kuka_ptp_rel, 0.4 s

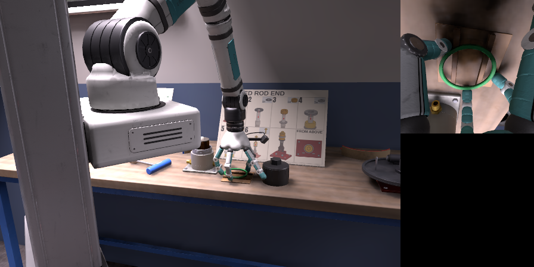R joints -31 53 104 0 24 -146, 490 263 841, 0 0 -100, -100 4 0, 81, tips 0 -48 147, 110 -36 132, 29 40 147, -29 39 147, -108 -35 133. Torso joints 798. Camera -113 -629 1268, 45 86 -26, 88 -47 -4

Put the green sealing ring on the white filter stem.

PTP_REL {A1 0.01, A2 -3.88, A3 1.89, A4 0.02, A5 1.98, A6 -0.03}
GRIP(79.3)
SET_middle({middle_x -0.9, middle_y -0.4, middle_z 0.1})
SET_little({little_x -3.4, little_y -1.6, little_z -3.0})
